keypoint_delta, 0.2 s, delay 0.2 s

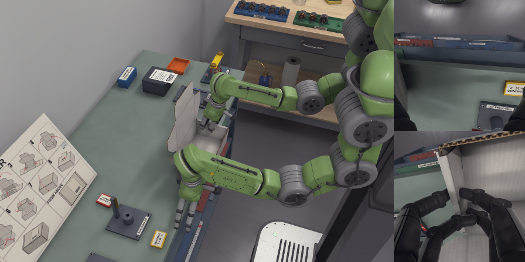R 73 1001 1044, -14 97 20, -50 11 -86, 3, tips 18 -13 146, 18 6 144, -18 17 148, -18 17 129. L 12 990 672, 5 99 16, -34 16 -92, 126, tips 19 100 127, 18 -103 128, -18 -102 129, -18 102 129. Base. Camera 1921, 2 70 71, 100 -2 0

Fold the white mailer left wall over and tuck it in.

R501515500504501495509501503t501520490i500475485m500463480r500503504 L468548460495495489501509489t500501499i500500499m500497497r500500500 B500500500
